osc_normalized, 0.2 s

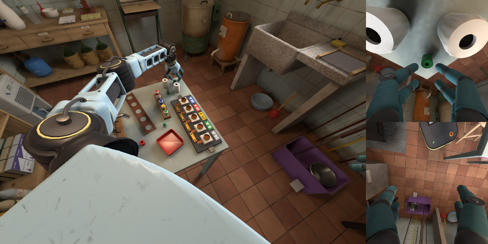R 388 -321 255, 0 0 -100, 38 93 0, 112, tips 19 -66 131, 19 66 131, -19 66 131, -19 -66 131. L 642 470 37, 33 6 -94, -17 99 0, 31, tips 19 24 131, 19 -24 132, -19 -24 131, -19 24 131. Base. Head 35 57. Camera 111 40 549, 44 31 -84, 57 -82 0

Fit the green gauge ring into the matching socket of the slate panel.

[0.000, 0.000, 0.000, 0.000, 0.000, 0.000, -1.00, 0.000, 0.000, 0.000, 0.000, 0.000, 0.000, 0.000, 0.000, 0.000, 0.000, 0.000, 0.000, -0.002, -0.004, -0.034, 0.000, 0.000, 0.000, 0.44, 0.000, 0.000, 0.000, 0.000, 0.000, 0.000, 0.000, 0.000, 0.000, 0.000, 0.000, 0.000, 0.000, 0.000, 0.000, 0.000, 0.000]
